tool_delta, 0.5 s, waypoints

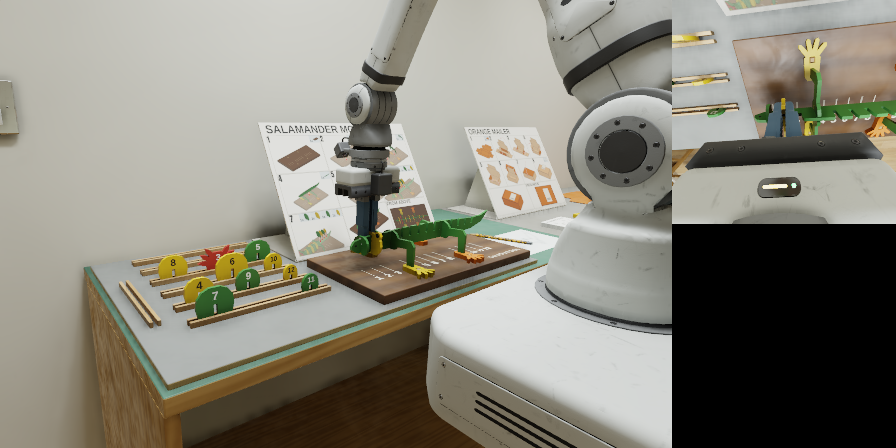R 59 206 767, 0 100 0, 80 0 60, 4. Base. Camera 293, 1 24 97, 100 -2 0

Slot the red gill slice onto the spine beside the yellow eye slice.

R500500500500500500510 B500500500
